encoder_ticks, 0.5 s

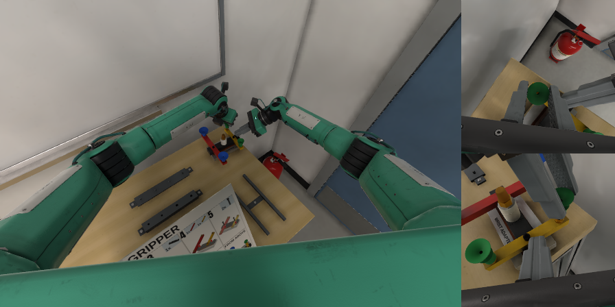R joints 53 22 -66 46 -65 63 -93, 706 -99 56, -1 80 -61, 100 3 3, 0. L joints 59 4 -71 58 -132 62 18, 739 -55 92, 35 -23 -91, -55 -84 1, 26. Torso joints 802. Base. Camera 121 -8 743, 57 -6 -82, -10 -99 0
2650,2295,1299,2577,1314,2760,988,0,2715,2098,1241,2705,548,2754,2254,26,802,0,0,2048

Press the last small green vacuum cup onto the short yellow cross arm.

2646,2278,1283,2546,1296,2757,984,0,2712,2090,1239,2685,549,2743,2247,16,800,0,0,2048
